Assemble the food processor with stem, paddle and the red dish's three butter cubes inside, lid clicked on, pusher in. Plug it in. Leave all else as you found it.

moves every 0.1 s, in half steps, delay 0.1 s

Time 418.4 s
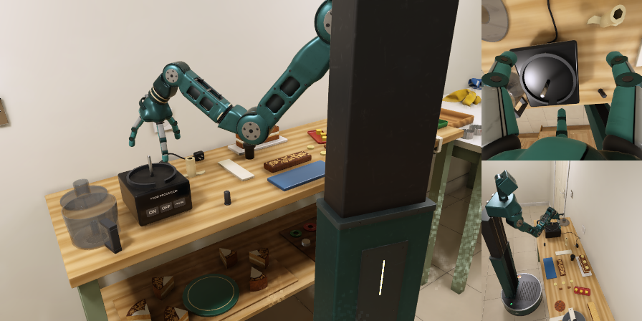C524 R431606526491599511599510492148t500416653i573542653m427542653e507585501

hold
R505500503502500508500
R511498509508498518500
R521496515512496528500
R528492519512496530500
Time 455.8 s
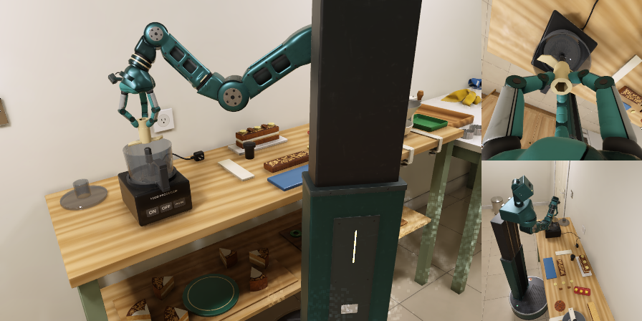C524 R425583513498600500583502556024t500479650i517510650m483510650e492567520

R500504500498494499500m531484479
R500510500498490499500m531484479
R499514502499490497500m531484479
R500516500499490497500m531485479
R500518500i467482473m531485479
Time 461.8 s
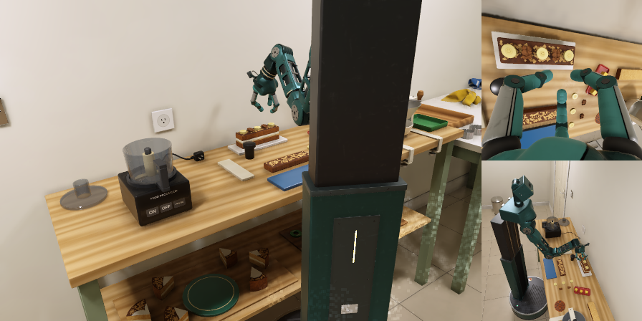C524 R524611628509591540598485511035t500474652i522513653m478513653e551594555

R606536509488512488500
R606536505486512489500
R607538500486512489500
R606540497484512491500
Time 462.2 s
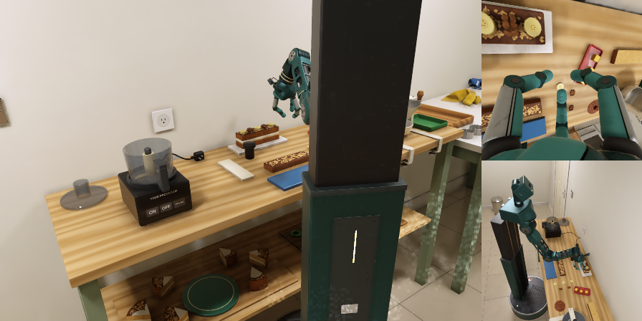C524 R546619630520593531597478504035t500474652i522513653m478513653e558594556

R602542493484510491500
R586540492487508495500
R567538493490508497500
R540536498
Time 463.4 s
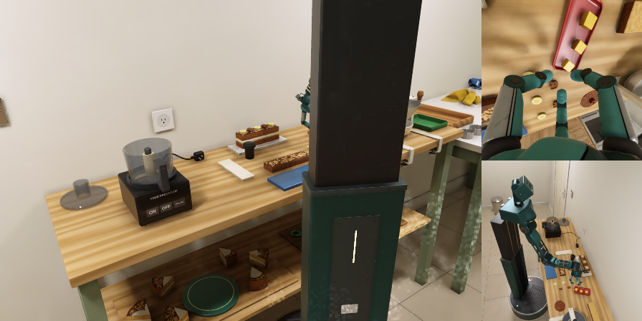C524 R574635630527595514596473496035t500474652i522513653m478513653e568593557

R531534523493514508500
R527534518494512506500
R518534513497508505500
R510532506499504502500
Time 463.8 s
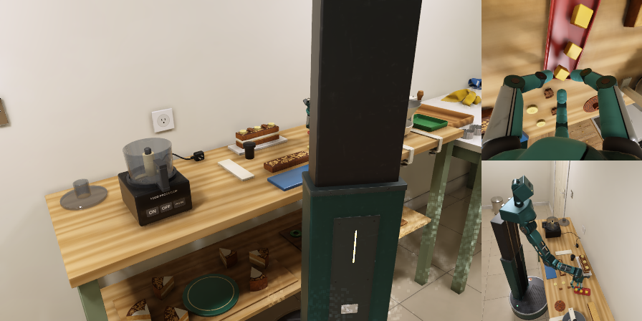C524 R580643634524597507597477488035t500474652i522513653m478513653e571589563

R508528502
R504518500
hold
hold
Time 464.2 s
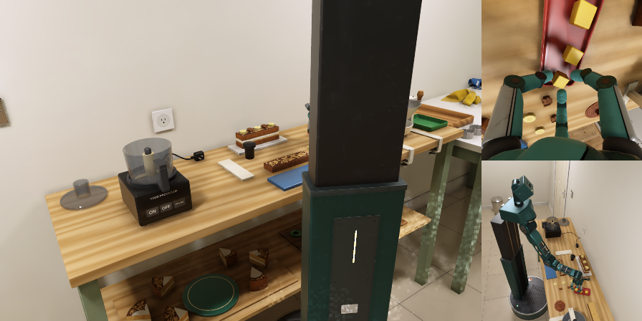C524 R581647635524597506597477487035t500474652i522513653m478513653e572588564

Rt500503500i497498500m503499500
Rt500505500i495497500m504497500
hold
Rt500505500i495497500m505497500
Rt500505500i495497500m505497500
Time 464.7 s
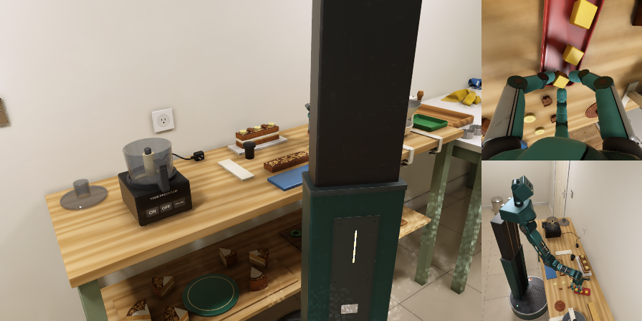C524 R581647635524597507597477487027t500478652i518511653m481511653e572588564

Rt500502500i499500499m500500499
Rt500503498i495497497m505497497
Rt500506497i490495495m509495495
Rt500508496i488493494m512493494
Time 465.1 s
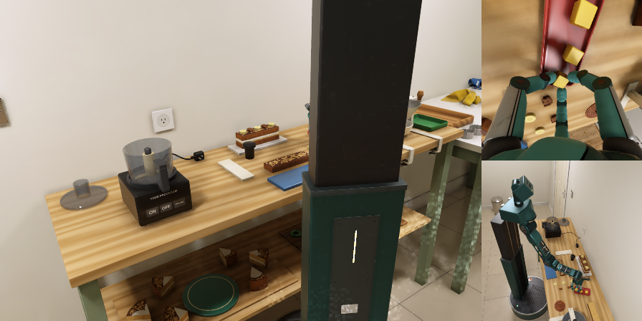C524 R581647635524597506597477487023t500481652i517510653m482510652e572588564

hold
hold
R498482499
R490466497503498499500
R469460486508498498500
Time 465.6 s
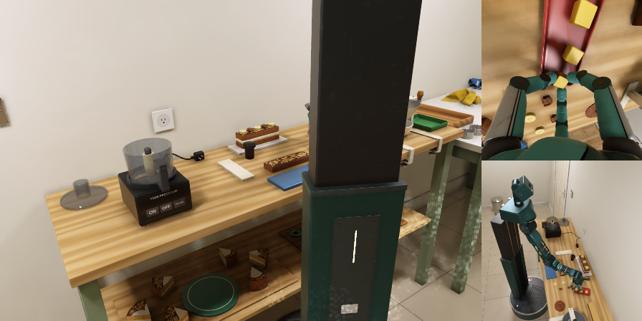C524 R581646634524597506597477487021t500481652i516509652m483510652e572589564

R447466471511496497500
R428466457515494497500
R414464449518492497500
R410464444518492497500
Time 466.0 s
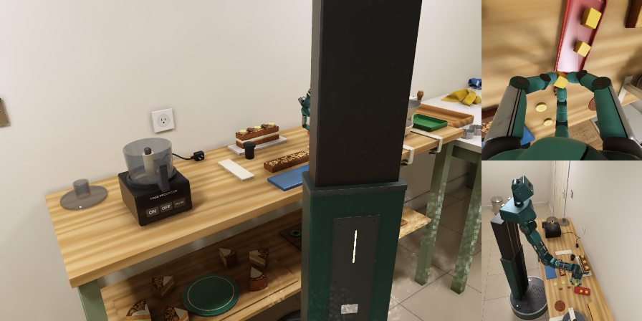C524 R572638630525596515597477489021t500481652i516509652m483510652e567594555

R410466444518492497500
R411466443517492498500
R412466441515492502500
R415464439514490504500
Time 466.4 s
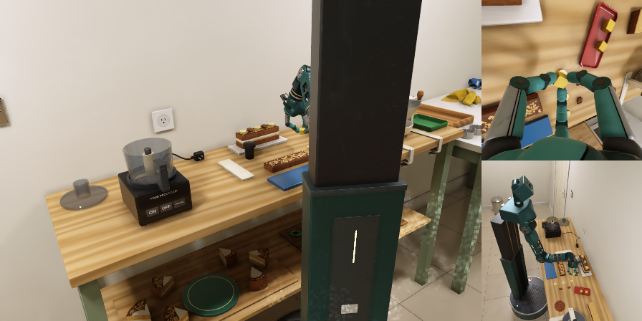C524 R553631618525592529597476491021t500481652i516509652m483510652e561601539

R416464437514490504500
R416462437514490504500
R415462439511490504500
R415462439509488505500
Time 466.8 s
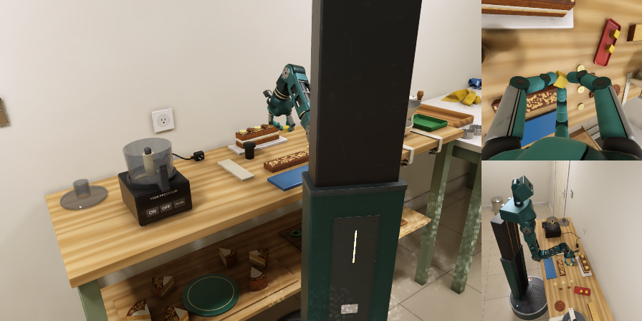C524 R533622603520589542598479496021t500481652i516509652m483510652e558603526

R415462439507488504500
R417460440507488504500
R416460441506488506500
R413460442506488506500
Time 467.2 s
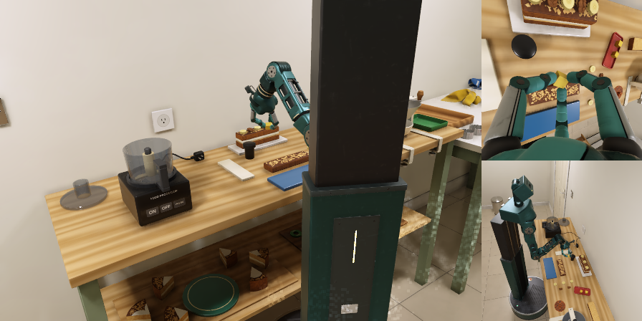C524 R518615592515587548598482502021t500481652i516509652m483510652e557603524

R412462444505488508500
R412462444507488509500
R411462445507488509500
R411466445505488508500
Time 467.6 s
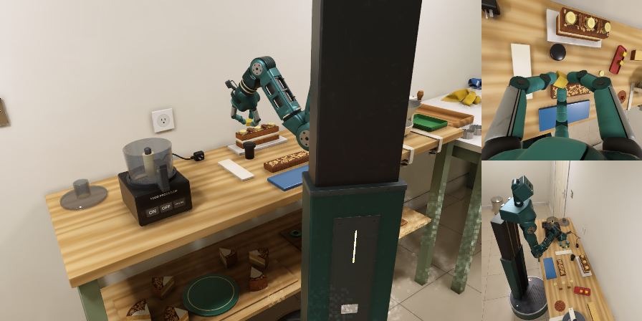C524 R499607580506585553599486510021t500481652i516509652m483510652e550603525

R411468443504488509500
R411468443502490508500
R411468443501490505500
R411470443501490503500
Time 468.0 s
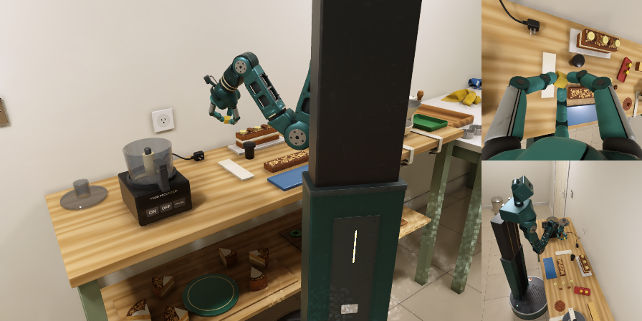C524 R481599568498583556598491517021t500481652i516509652m483510652e539600524

R410472440499490502500
R412474437498490499500
R413476435497490498500
R414476433496492495500
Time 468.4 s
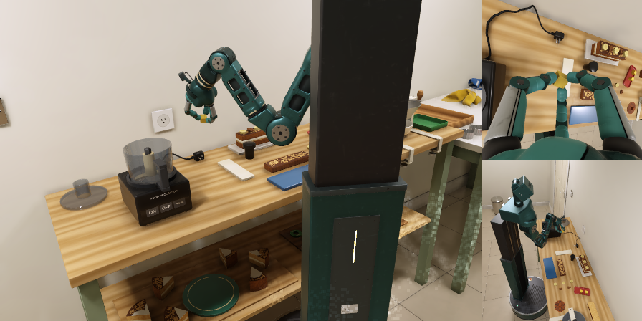C524 R460593553493583555596491525021t500481652i516509652m483510652e521593520

R415478431497492494500
R417480428497492489500
R419482424498492487500
R422482424498492487500
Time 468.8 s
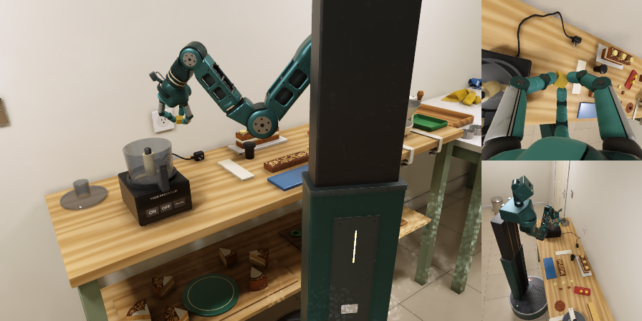C524 R444589540495585553595487530021t500481652i516509652m483510652e510585515

R425486426499492486500
R439492434499492486500
R453500447500494488500
R473512468
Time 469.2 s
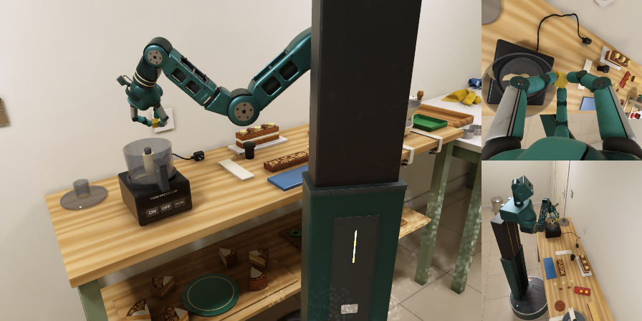C524 R429586525502585553591476534021t500481652i516509652m483510652e497573507

R488520488499498497500
R500516500
hold
R502500501499500502500
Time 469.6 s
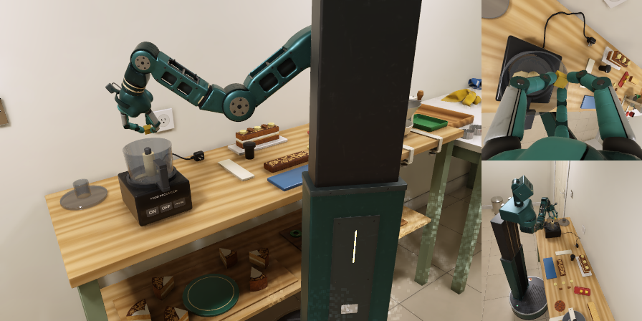C524 R426589520504585553589473536021t500481652i516509652m483510652e495570505

hold
R500504500
R500518500
R501534498
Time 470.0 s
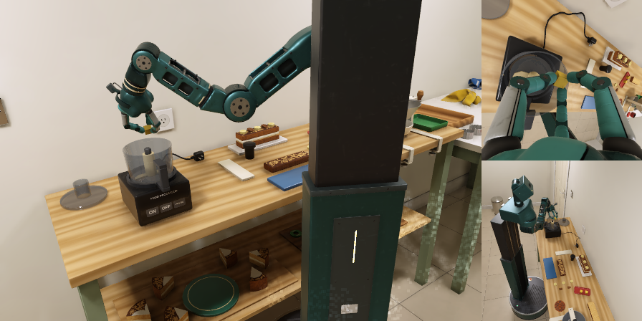C524 R426589520504585553590474536021t500481652i516509652m483510652e495570505

R501544498
R500548500
R500556500
R500562500
